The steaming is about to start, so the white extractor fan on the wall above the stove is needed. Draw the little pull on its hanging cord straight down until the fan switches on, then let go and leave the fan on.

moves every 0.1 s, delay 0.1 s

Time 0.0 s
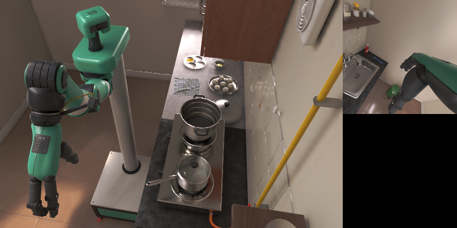C548 R439657328500600500484500401119t521486652i530630654m506630655

hold
R503499500499500499500t500506501i500494501m500494500
R509499499498500498500t500511501i500489501m500488500
R520499499497500497500t500511501i500488501m500488500
R531498499495500495500t500512500i500489500m500488500
R541499500492500493500t500512500i500489500m500488500
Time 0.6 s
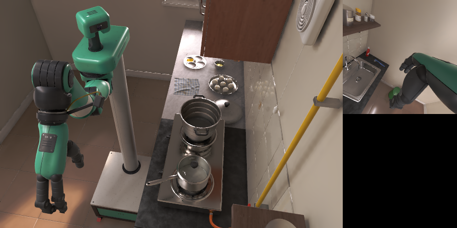C548 R447656328505600495484496401097t521499653i530616655m506617654

R548500501491500491500t500512500i500490500m500488500
R551501505491501491500t500513500i500489500m500488500
R550502509490501491500t500511500i500489500m500489500
R550504513491500490500t500504500i500498500m500499500
R550506516492499490500t501515499i500491499m500495499
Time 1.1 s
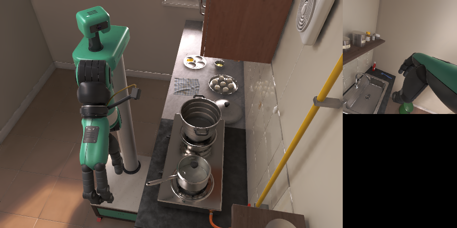C548 R475657330522595476480480404064t521516653i530600655m506600655

R548507520492500491500t500501500i500498500m500498500
R546509523493500491500t500507499i500493499m500495499
R545510525495499491500t499495500i500502500m500499500
R543510527496499492500
R542511530496499492500
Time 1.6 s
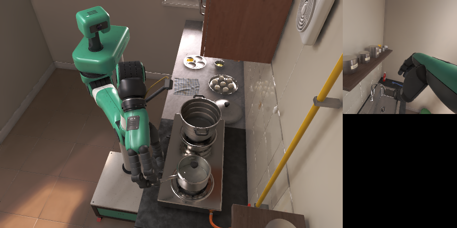C548 R501661343538585464477471407057t521520653i530597654m506598654

R541512532497499493500i500501500
R540512532498499493500
R540512533499499494500
R538512534500499494500
R538513535501499495500
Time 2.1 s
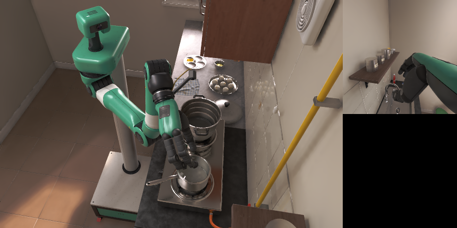C548 R524667361549577460474469408059t521518653i530598654m506598654

R537513535501498496500
R537513535501498496500
R536513536502498496500
R535512537503498496500
R535513537503498497500
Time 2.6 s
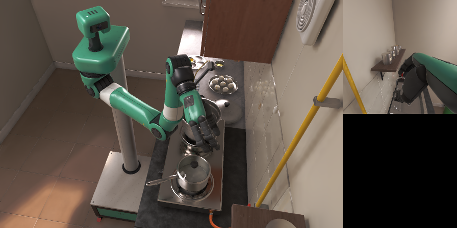C548 R545674381557574464474474407059t521518653i530598654m506598654

R535513537503498497500
R535513537504498497500
R534512537504498497500
R533512538504497498500
R533513539504497498500
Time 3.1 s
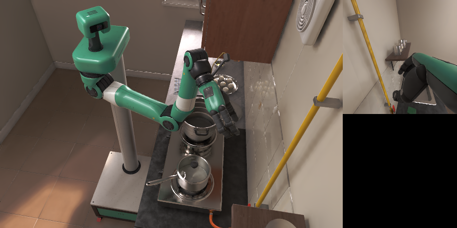C548 R565681402562573471477481405059t521518653i530598654m506598654

R532513539504498498500
R532513539505498498500
R532513539505497497500
R531513539505497497500
R530513540505497498500
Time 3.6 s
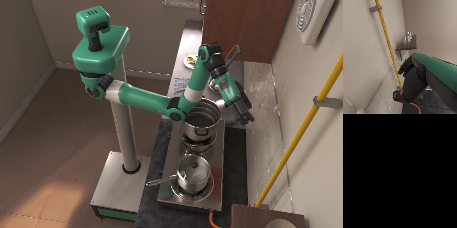C548 R583689424567572480480491402059t521518653i530598654m506598654

R529513539505497498500
R526512535505498498500
R521509528504498498500
R514506520503498499500
R509504512
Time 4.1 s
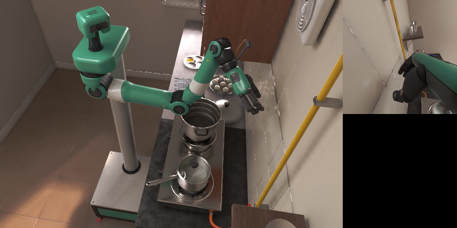C548 R596695441570571488484499401059t521518653i530598654m506598654

R504502507501499500500
hold
R500500500
hold
Rt500501500
R504501496t500505500i500495500m500496500
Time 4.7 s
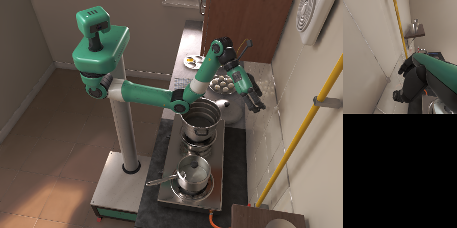C548 R597695443570571489485500401059t521518653i530598654m506598654

R512504491
R519507487t500505500i500495500m500496500
R522508487501500500500t500504500i500495500m500496500
R522508489i500495500m500496500
R521508492500500500500t500503500i500495500m500496500
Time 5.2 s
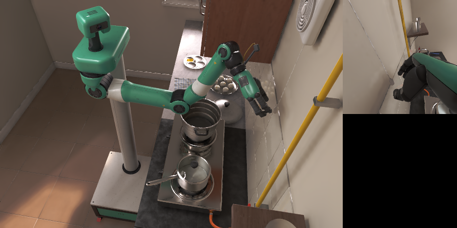C548 R606699438569572490484501401047t521524653i530591654m506592654

R518506495t500503500i500495500m500496500
R514504497t500504500i500496500m500496500
R508503499t500504500i500496500m500496500
R503501500t500504500i500495500m500496500
Rt500504500m500496500
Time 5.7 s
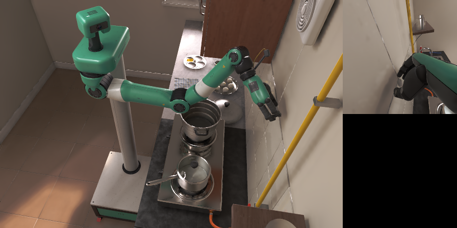C548 R613701436569572489484500401036t521529653i530584654m506586654

Rt500504500i500495500m500496500
Rt500504500i500495500m500496500
Rt500504500i500495500m500496500
Rt500504500i500495500m500496500
Rt500504500i500495500m500496500
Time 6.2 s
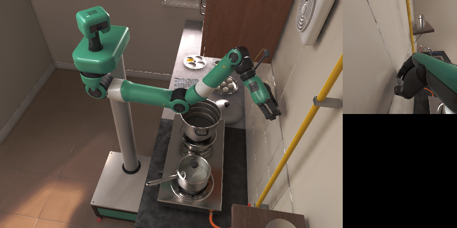C548 R613701436569571489484500401023t522535653i530577655m506580654

Rt500504500i500495500m500496500
Rt500504500i500495500m500496500
Rt500504500i500495500m500496500
Rt500505500i500499500m500496501
R500501500t500499500m500496501
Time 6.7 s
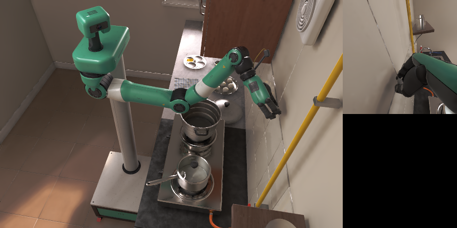C548 R613701435569571489484500401013t522539653i530571655m506574654

R500503500t500502499i500497499m500501500
R500506500t501515495i500488496m500497497
R500508500t502526491i499482493m500494496
R500507500t502525491m500493496
R500505500t502527490i499481492m500492497
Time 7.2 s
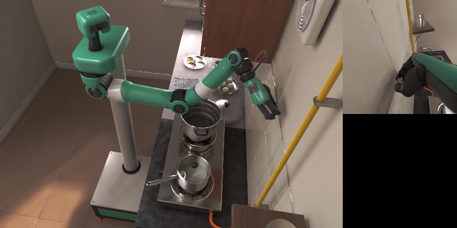C548 R613704436569571489484500401009t522542653i530570655m506572653

R499503500t503530489i500479491m501492497
Rt503533487i500476490m501491496
hold
R500501499m500490496
Rt503531488m501491496
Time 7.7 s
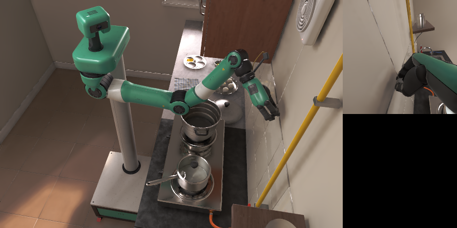C548 R614704436569571489485500401008t521542653i526570655m506572653

R499501500t502515495i502488496m501496498
R498500500t501500500i501500500m501500500
R499498500t501499500i501501500m500501500
R499496500t500499500i499502500m500502500
R499496500t500499500i499502500m500503500
R500496500t499498499i499503499m500504500
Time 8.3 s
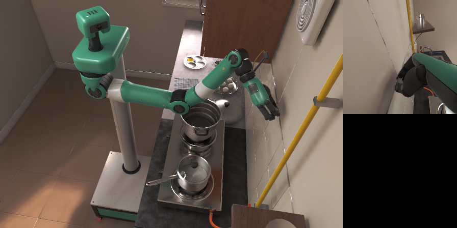C548 R613703436569571489484500401013t522540653i527573655m506574654

R500496500t499491499i501513499m500509500
R499497500t499485500i501519499m500514501
R497496500t500483501i503519500m500517501
R493494501500500499500t500486501i502514500m500515501
R484491502499500497500t500493500i502507500m500509500
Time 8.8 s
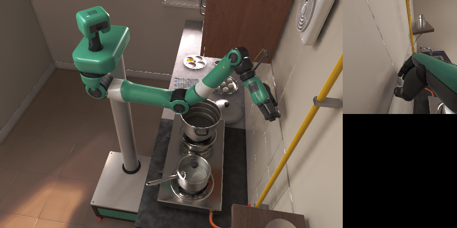C548 R612701436569571489484500401048t521524653i528593654m506591655

R475490503499500496500t500497500
R467490505499500495500
R461493506499500494500
R459497506500500494500
R460500505500500494500
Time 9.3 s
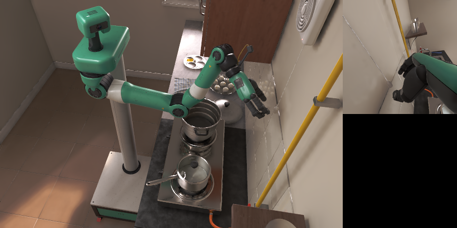C548 R596696438576564488485500401058t521519653i530598654m506597654

R468501505499500495500
R479501504
R490501502500500500500
R496500500
hold
